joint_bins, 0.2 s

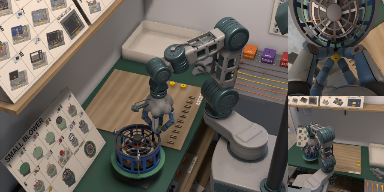R joints 30 -75 -12 122 0 70 129, 387 105 1040, 0 0 -100, 11 -99 0, 18, tips 0 -19 156, 18 0 158, 0 18 157, -19 0 157. Torso joints 591. Base. Camera -26 1258 2218, 29 -71 -64, -93 -36 -2

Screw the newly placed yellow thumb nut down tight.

122 135 124 132 128 128 205 7 128 124 130 136 128 133 128 135 132 120 128 132 128 128 128 128
